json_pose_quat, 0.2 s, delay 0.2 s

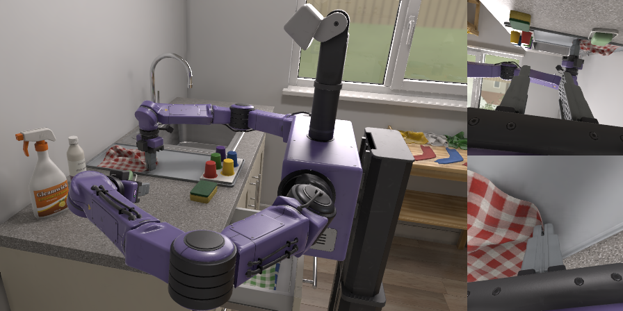R 639 -278 929, 0 0 -100, -92 40 0, 2. L 492 134 1082, -2 -91 -41, 100 -2 0, 40. Base. Camera 91 903 1555, 18 -90 -41, -98 -21 4
{"right": {"position": [0.639, -0.278, 0.929], "rotation": [0.001, -0.548, 0.837, -0.001], "gripper": 0.002}, "left": {"position": [0.492, 0.134, 1.082], "rotation": [0.382, 0.599, 0.587, -0.388], "gripper": 0.040}, "base": [0.000, 0.000, 0.000]}

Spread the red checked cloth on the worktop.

{"right": {"position": [0.646, -0.286, 0.989], "rotation": [0.043, -0.561, 0.826, -0.036], "gripper": 0.000}}
